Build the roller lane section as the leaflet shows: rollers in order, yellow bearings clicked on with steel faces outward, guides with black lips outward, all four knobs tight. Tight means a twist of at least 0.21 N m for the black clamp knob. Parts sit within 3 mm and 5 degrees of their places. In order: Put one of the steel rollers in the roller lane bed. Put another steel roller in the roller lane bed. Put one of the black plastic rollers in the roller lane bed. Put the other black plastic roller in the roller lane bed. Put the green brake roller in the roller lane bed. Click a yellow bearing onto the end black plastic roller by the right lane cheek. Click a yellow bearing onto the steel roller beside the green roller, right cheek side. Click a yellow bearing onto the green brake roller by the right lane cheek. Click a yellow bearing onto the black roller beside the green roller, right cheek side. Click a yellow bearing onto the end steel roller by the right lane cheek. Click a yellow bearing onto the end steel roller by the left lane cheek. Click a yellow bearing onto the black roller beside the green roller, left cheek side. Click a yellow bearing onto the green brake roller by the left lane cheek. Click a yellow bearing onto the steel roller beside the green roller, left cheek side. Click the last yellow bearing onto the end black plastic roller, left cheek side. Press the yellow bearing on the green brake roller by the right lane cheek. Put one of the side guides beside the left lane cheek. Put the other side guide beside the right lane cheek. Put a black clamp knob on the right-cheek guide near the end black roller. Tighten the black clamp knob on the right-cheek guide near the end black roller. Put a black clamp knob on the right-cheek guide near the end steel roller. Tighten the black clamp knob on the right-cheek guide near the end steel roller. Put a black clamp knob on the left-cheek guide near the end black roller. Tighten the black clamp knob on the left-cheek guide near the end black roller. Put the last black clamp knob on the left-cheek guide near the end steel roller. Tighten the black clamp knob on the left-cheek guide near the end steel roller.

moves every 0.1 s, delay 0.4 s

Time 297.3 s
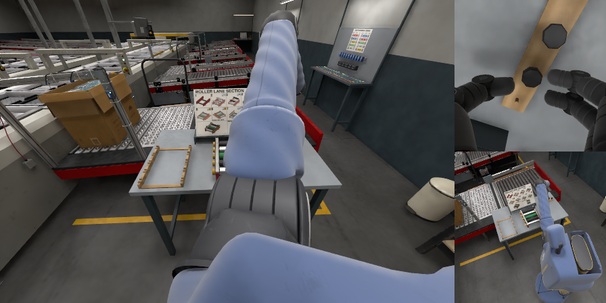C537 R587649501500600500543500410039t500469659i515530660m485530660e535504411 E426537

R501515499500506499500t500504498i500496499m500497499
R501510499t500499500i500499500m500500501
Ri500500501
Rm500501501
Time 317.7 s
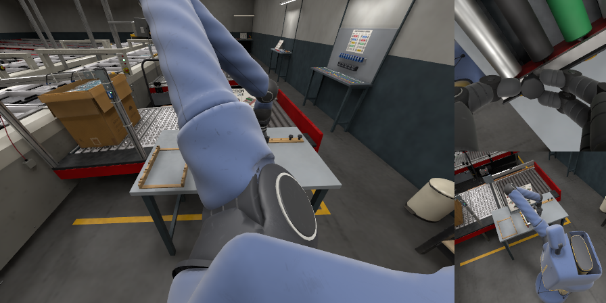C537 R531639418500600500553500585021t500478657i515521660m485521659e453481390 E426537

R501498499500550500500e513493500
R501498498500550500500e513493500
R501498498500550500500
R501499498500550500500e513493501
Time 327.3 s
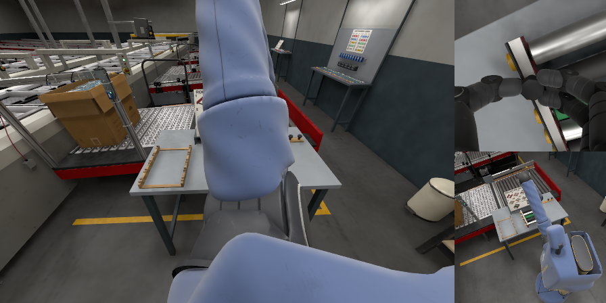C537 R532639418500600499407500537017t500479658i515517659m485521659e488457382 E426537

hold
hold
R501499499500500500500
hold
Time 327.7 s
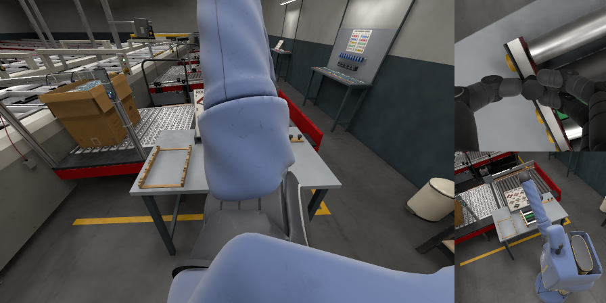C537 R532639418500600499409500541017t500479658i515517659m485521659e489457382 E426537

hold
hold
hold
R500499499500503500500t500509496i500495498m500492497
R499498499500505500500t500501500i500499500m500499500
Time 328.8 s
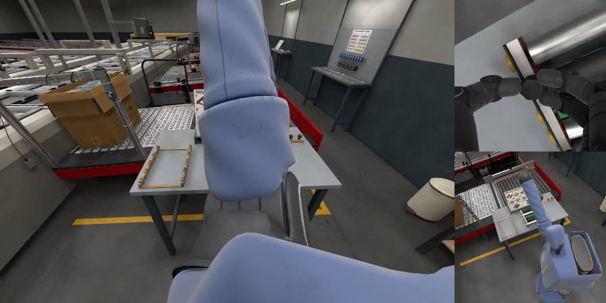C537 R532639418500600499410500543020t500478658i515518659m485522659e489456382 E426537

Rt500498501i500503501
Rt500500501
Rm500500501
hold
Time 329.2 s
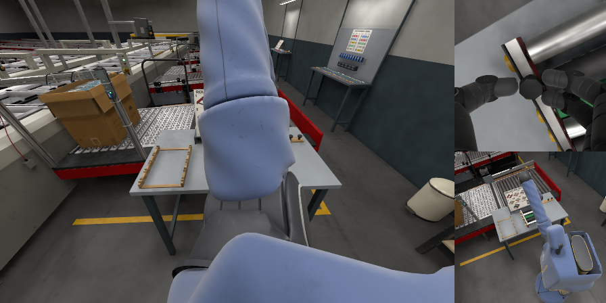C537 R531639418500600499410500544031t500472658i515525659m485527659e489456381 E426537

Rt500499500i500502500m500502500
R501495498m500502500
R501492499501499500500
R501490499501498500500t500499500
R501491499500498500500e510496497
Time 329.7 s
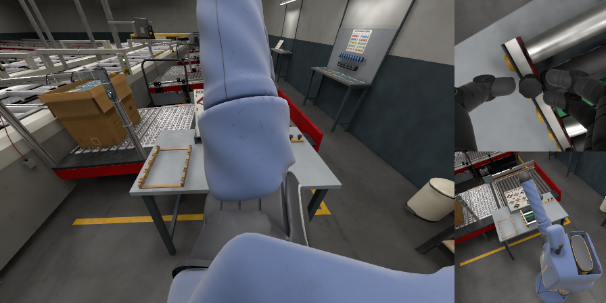C537 R531638418500600499410500544036t500470659i515528660m485528660e489456381 E426537

R501491499e533488492
R501491500500498500500e552484487
R504491501500497500500e557487487
R517495516500487500500e541501501
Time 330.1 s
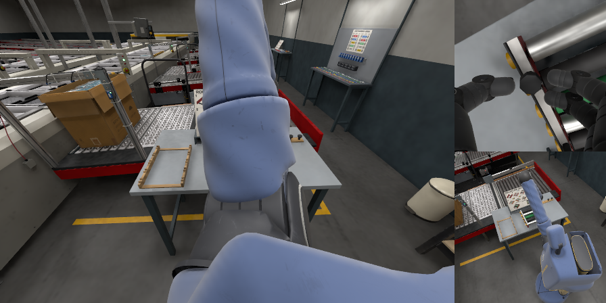C537 R532635418500600500409500542038t500469659i515530660m485530660e489454379 E426537

R531499535500474500500e520516518
R540505547500465500500e509527530
R542508548500461500500e507531534
R543507546501459500500e506533534
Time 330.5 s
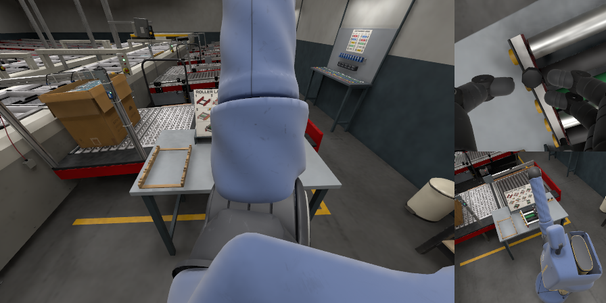C537 R533632420499600500407499538039t500469659i515530660m485530660e507447373 E426537

R542506543502459500500e505535533
R542506542502459500500e506537533
R540506542501459500500e511539532
R539507542501459500500e518539528
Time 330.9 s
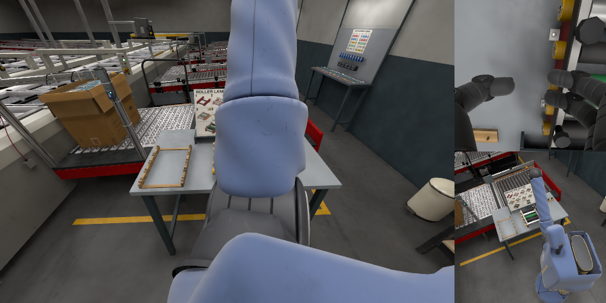C537 R549635439499600499401499486039t500469659i515530660m485530660e513456382 E426537

R539507543501459500500e519541528
R540507543502459500500e517545529
R540507544502459501500e518549528
R541508544501459501500
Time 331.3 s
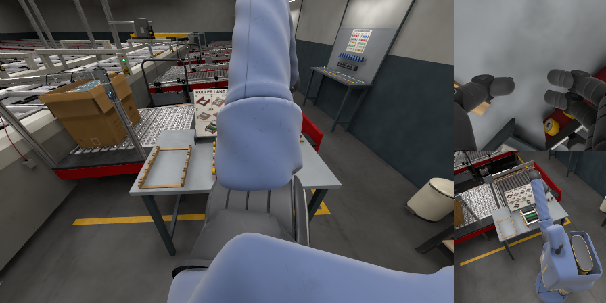C537 R566638459499600499428499431039t500469659i515530660m485530660e515469394 E426537

R542507546501459500500
R542508546502462500500
R541509544502465500500
R530511532502474501500
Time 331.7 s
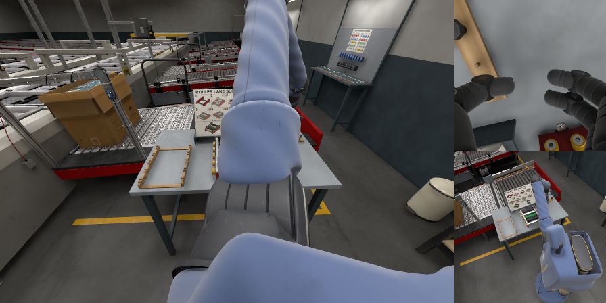C537 R583642478499600499482499402039t500469659i515530660m485530660e522486405 E426537

R517513519502484501500
R507508508502492500500
hold
hold
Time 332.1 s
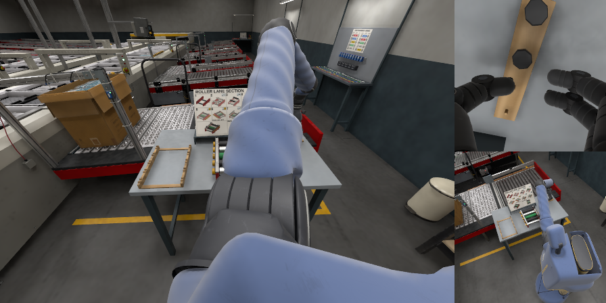C537 R599645496500600498531498405039t500469659i515530660m485530660e535509413 E426537

hold
hold
R500499500500500500500
R500502499t500502500i500499500m500499500
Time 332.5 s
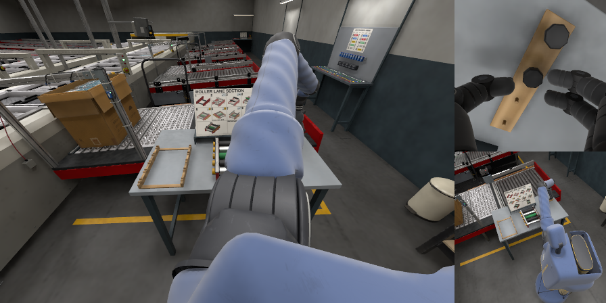C537 R603649501499600500545500411039t500469659i515530660m485530660e541517415 E426537

R501508499t500504499i500497499m500497499
R501513499500500499500t500502500i500499500m500499500
R500514499t500499500i500499500m500499500
R499510499t500499500
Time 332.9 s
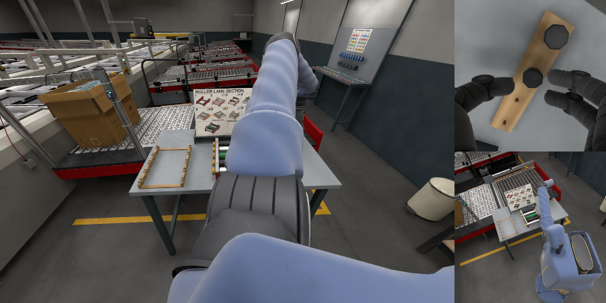C537 R603649502499600500545500411039t500469659i515530660m485530660e541518415 E426537

R500505498
hold
hold
Rt500507500i500493500m500493500
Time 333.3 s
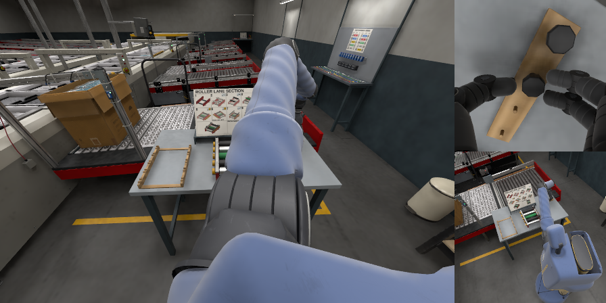C537 R603655502500600499545499411036t500470658i515529660m485529660e541521416 E426537

Rt500512500i500488500m500488500
Rt500504500i500495500m500496500
Rt500502499i500498499m500498499
Rt500506495i500496496m500494496
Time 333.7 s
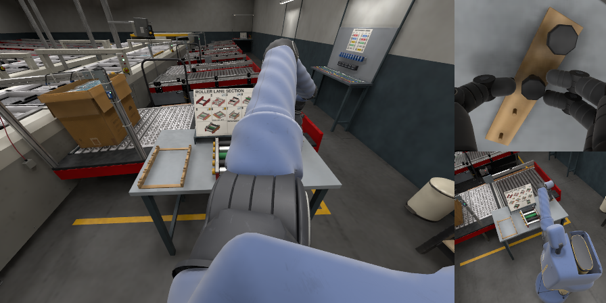C537 R604656502500600500545500411035t500471658i515529660m485528660e541522416 E426537

Rt500511494i500493495m500491495
Rt500509495m500492496
Rt500510496i500492497m500490496
Ri500492498
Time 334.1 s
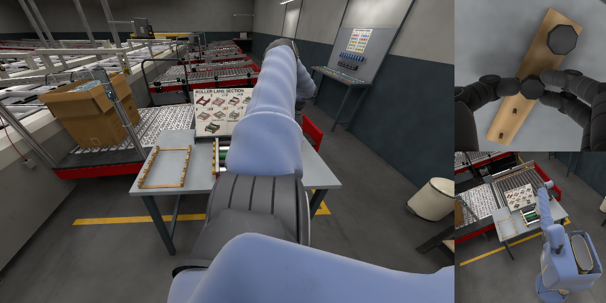C537 R604656502500600500545499411023t500477658i515522660m485523660e541522416 E426537

hold
Rt500510496i500491497
Rm500489496
hold
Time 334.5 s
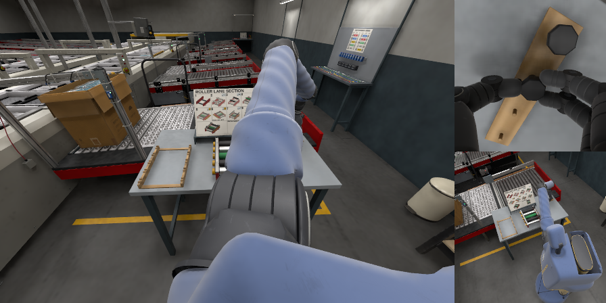C537 R604656502500600500545499411018t500480656i515520658m485521659e541522416 E426537

R499497498
hold
R499498498
hold
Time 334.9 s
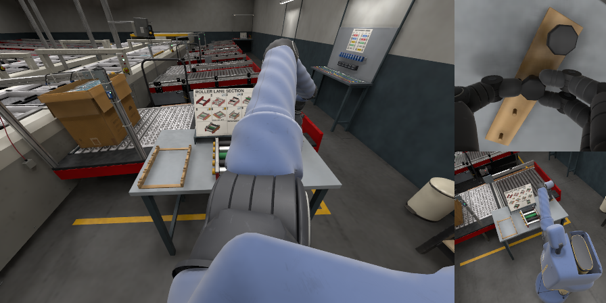C537 R604656502500600500545499411018t500480657i515520659m485521659e541522416 E426537

hold
R499486498501499500500
R496472497501497500500
R484458494500490500500t500511495m500489495e491475495
R471453489500482500500e480466494
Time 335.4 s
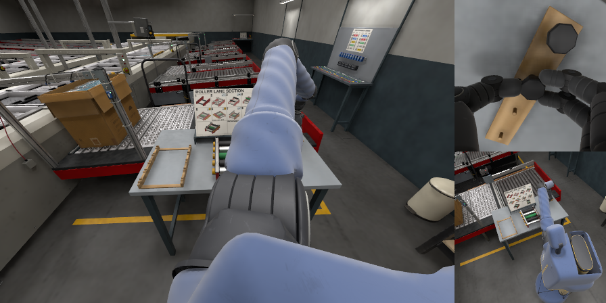C537 R603656502500600500545499411018t500480657i515520659m485521659e541522416 E426537

R460454486500477500500e472459491
R452463484499475500500t500513494i500489496m500487494e469463490
R445476483499474501500t500514493i500488495m500486493e469467489
R441486481499472501500t500515492i500487494m500485493e464474491
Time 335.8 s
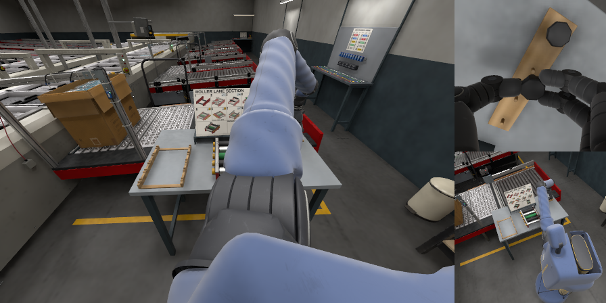C537 R602649501500600501548500412018t500480657i515520659m485521659e536513414 E426537

R440493480499471501500t500516492i500486494m500484493
R439496480499471500500
R439498480499470500500
R440498480499470501500
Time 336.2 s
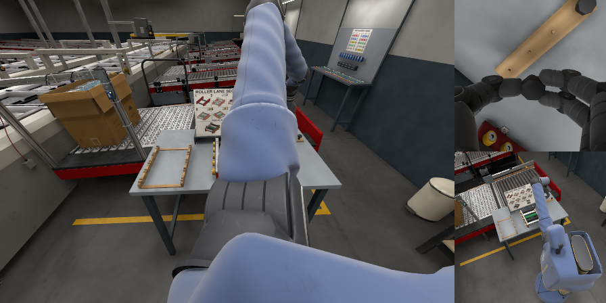C537 R581631495500600501578500438018t500480657i515520659m485521659e520493409 E426537

R441498480499470501500
R441497480499470501500
R440497480499470501500e450504490
R440498480499471501500e450506489
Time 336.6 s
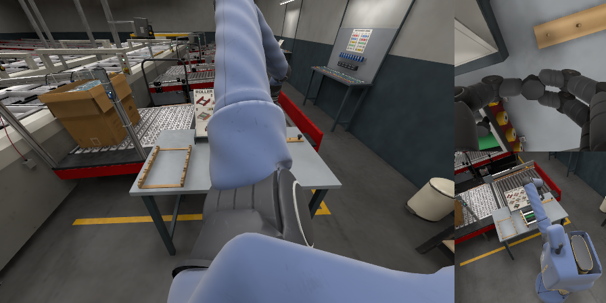C537 R558630487501600501596500472017t500480657i515519659m485520660e496485405 E426537

R441498481499471501500e453505487
R443498482500473501500e465498485
R456498484500480501500e484491487
R469498488500486501500e494492491
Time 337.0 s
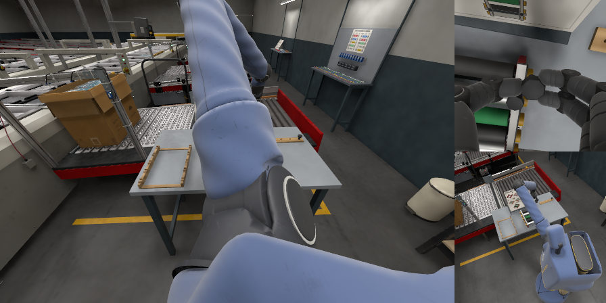C537 R529630477500600500597499523017t500480657i515519659m485520660e472483399 E426537

R476498491499489501500e500493495
R477499492499490501500t500513494i500489495m500487493e508488495
R474499492500489500500t500511496i500491496m500489495e525476493
R469499489500488500500e537470492
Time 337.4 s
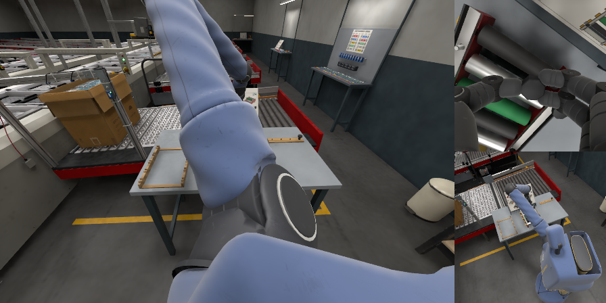C537 R506630470500600501582499558017t500480657i515519659m485520660e456480390 E426537

R464497486500486500500t500512495m500488494e538472492
R464498487500486500500t500514493i500489495m500487493e529482496
R469504489500488500500t500516491i500488494m500485492e519495502
R478509493500491500500t500515492m500486493e512503507
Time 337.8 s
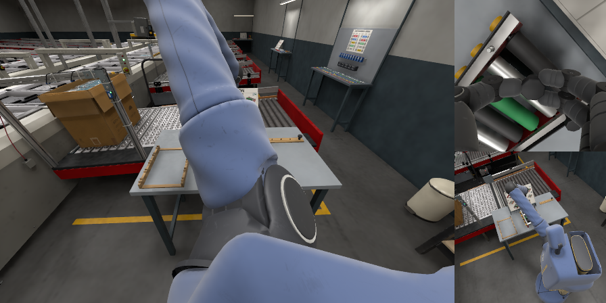C537 R495631466500600500571500570017t500480657i515519659m485520660e459472385 E426537

R490506496t500511494i500491496m500489494e507505508
R498500498m500489495e503505506
Re502505505
hold
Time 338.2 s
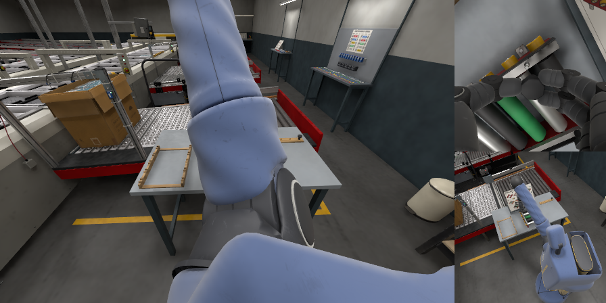C537 R480631461500600500556500583017t500480658i515519659m485520660e471462382 E426537

R501498499
R501501500e506506508
R502503501500499499500e510506509
R502503500501495500500e510506509
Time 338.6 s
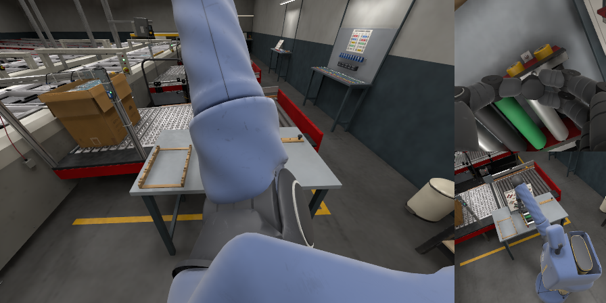C537 R477633460500600500553501585018t500479658i515519660m485520660e473462382 E426537

R501502499501492500500e508506508
R501500498500491500500e507506507
R501500498500491500500e507506507
R500500498500491500500e507505507
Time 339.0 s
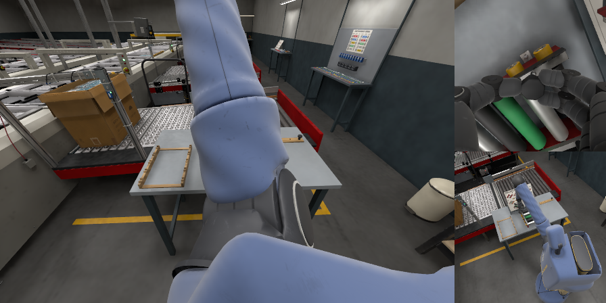C537 R478634461500600500553500585018t500479658i515519660m485520660e475463384 E426537

R500500498500491500500e506506508
R501500499500491500500
R501501499500491500500
R501503498500493500500t500513493i500490495m500487493
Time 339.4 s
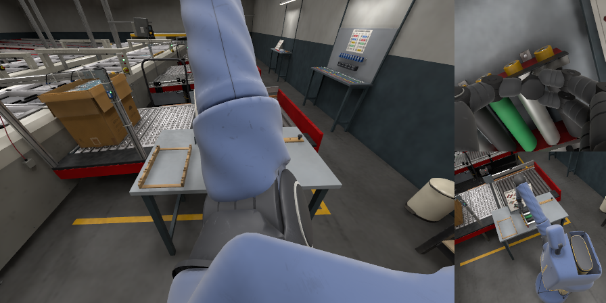C537 R478635461500600500541500591018t500479658i515519660m485520660e478462384 E426537

R501504498500495500500t500511494i500491496m500489494
R501504499500496500500
R501504499500496500500t500513494i500490496m500487494
Rt500512494m500488494
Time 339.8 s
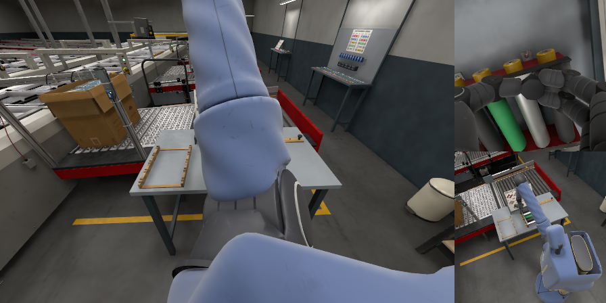C537 R478636461500600500528500596018t500479658i515519660m485520660e478463385 E426537

Ri500491496
Rt500514493i500489495m500486493
Rt500516492i500488495m500485493
R500500498501502500500t500516491i500487494m500484492
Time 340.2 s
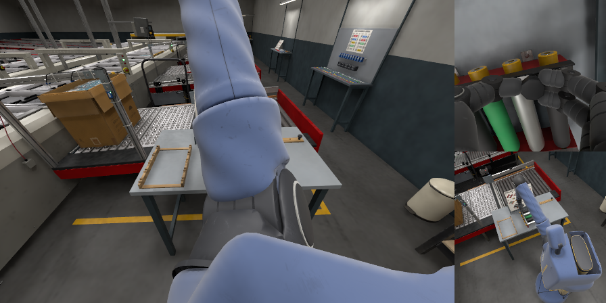C537 R478639461500600500522500598017t500480658i515519659m485520659e477465386 E426537

R500500498501520500500
R500500498500541500500
R500500499500553500500
R500500499500555500500
R500500498500556500500e533507511
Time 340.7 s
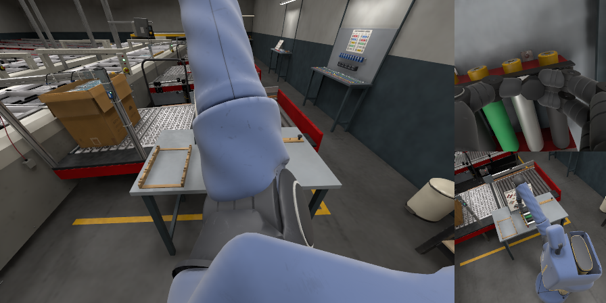C537 R478639461500600500521500598017t500480658i515519659m485520659e477465386 E426537

R500501498500555499500
R500501497500556499500
R500501497500556500500
R500501497500555500500
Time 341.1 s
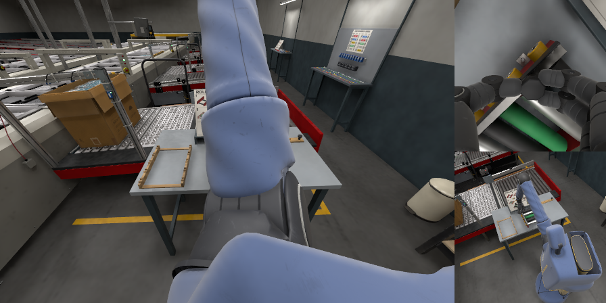C537 R478638461500600500579500561017t500480657i515519659m485520659e491464388 E426537

R500501496500556499500e530515512
R500501496500556499500e528516511
R500501495500555499500e530518512
R499501495501555499500e531519512
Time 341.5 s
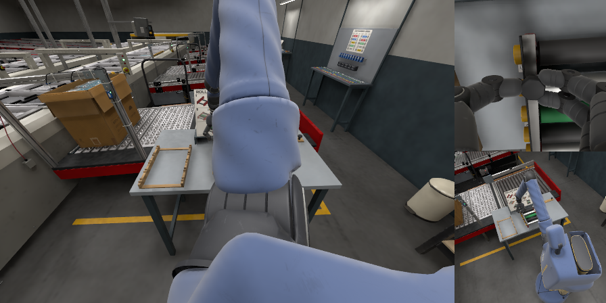C537 R478638462500600500599500484017t500480657i515519659m485520659e505465391 E426537

R499501495501555500500e529520512
R499502495500554500500e527522511
R498502495500553499500e525523511
R498502495500553499500e524524511
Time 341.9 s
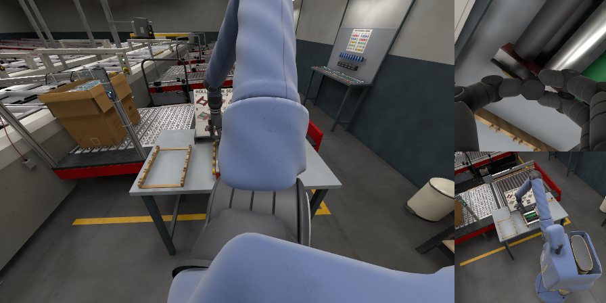C537 R478638462501600500556499417017t500480657i515519659m485520659e518469394 E426537

R498502495500553499500m500487494e523523511
R497502495500553499500e522524511
R497502495500552500500e520524510
R497502495500553500500
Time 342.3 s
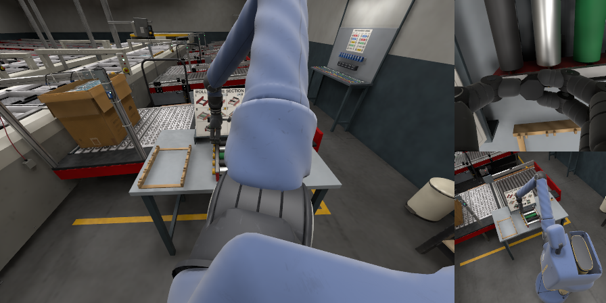C537 R478638462500600500479500402017t500479657i515518658m485519659e531476397 E426537

R497502495500552499500
R496502495500552499500
R496502495500551499500
R496502495500550500500e511524509
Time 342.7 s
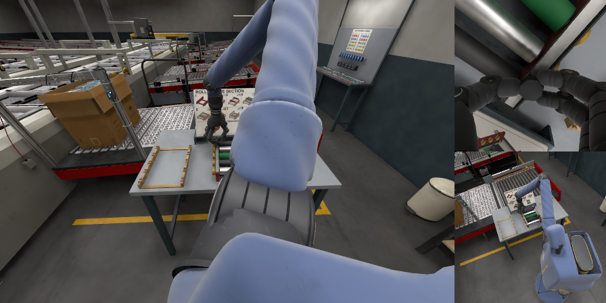C537 R479638462500600500416500445017t500478657i515517658m485518659e541483399 E426537

R496502495500550500500e510522508
R496502495500546499500t500513494i500492496m500491496
R496500495500533499500t500504499i500497499m500497499
R496499495500516500500t500499500i500501500m500501500
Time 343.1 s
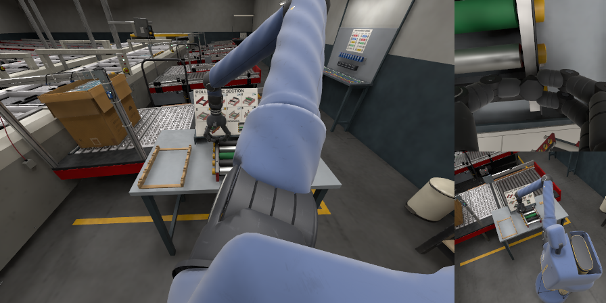C537 R479638462500600500402500519017t500478657i515517658m485518659e550491401 E426537

R496499496500500500500t500497500i500502500m500501500
R496499496500486500500t500496500i500503500m500502500
R497499497500469500500t500496501i500505500m500504500
R499498498500456500500t500495501i500507501m500505500
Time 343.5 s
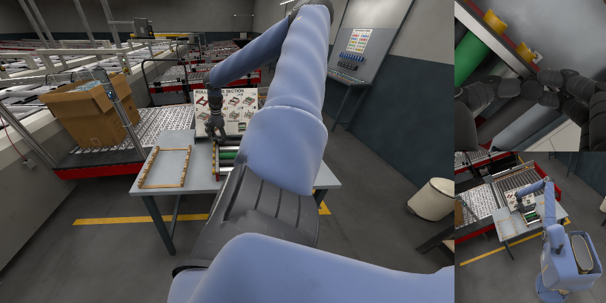C537 R479638461500600500432500573018t500478657i515518659m485519659e555497402 E426537

R501498499500450500500t500496501m500506500e481485499
R502498500500449501500t500496501m500503501
R502498500500449501500t500498500i500502501
R502498500500450501500
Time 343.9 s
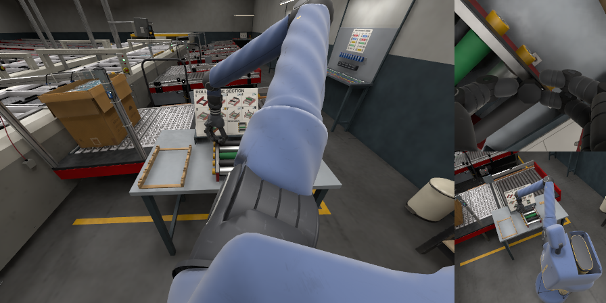C537 R478638461499600500419500559026t500473658i515521659m485523659e554496402 E426537

R501498499500450501500t500502499e479486499
R501498499501449501500t500503500
R500497499501448501500
R500498499500448501500
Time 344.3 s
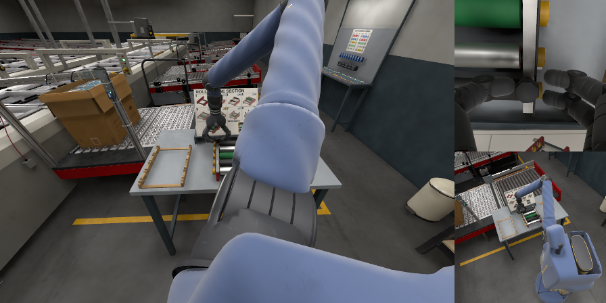C537 R478638461500600499400500497035t500469659i515526659m485527660e547488401 E426537

R501498500500448501500t500502500e472488498
R501498499500448501500
R500497498500448500500
R500497499500447501500
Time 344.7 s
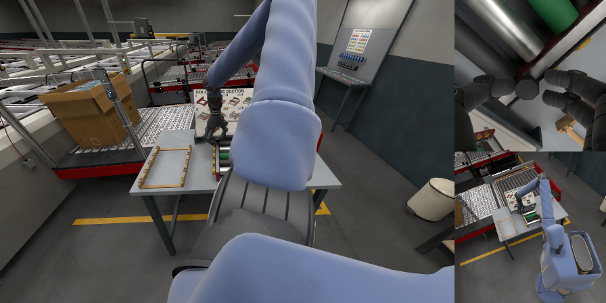C537 R478638461500600500437500422034t500470659i515527660m485527660e538480398 E426537

R501498499500447501500t500499500
R502498499500447501500e469492497
R501498498500448501500
R500498498500447501500
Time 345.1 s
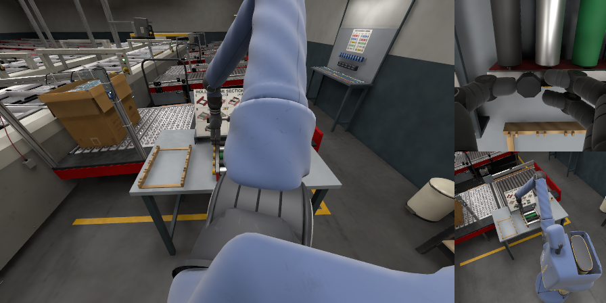C537 R478638461501600499510499401032t500472659i515527660m485527660e526473396 E426537

R500498498500447501500
R502498498500446501500e467497498
R502497499500446501500
R501497499500445501500
